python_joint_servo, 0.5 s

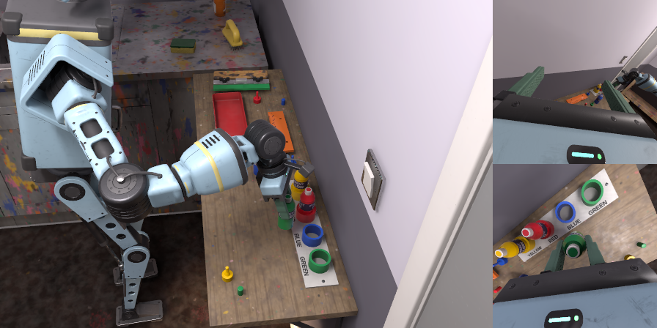R joints 56 74 -39 96 -112 86 44, 464 -543 1027, 25 -14 -96, -48 -88 1, 37. L joints 85 75 -55 126 91 -25 -165, 472 211 1312, 68 -73 -11, -72 -68 13, 110. Torso joints 505. Base. Camera 178 -1293 1898, 18 72 -68, 97 -24 0
right.servo_j([0.983, 1.293, -0.684, 1.668, -1.959, 1.509, 0.760])
right.gripper.move(0.037)
left.servo_j([1.487, 1.315, -0.964, 2.194, 1.582, -0.430, -2.875])
left.gripper.move(0.110)
torso.move(0.505)
base.move(0.000, 0.000, 0.000)

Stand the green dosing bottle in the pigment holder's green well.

right.servo_j([1.088, 1.216, -0.717, 1.341, -2.003, 1.485, 0.572])
right.gripper.move(0.035)
left.servo_j([1.481, 1.315, -0.968, 2.192, 1.584, -0.426, -2.880])
torso.move(0.506)
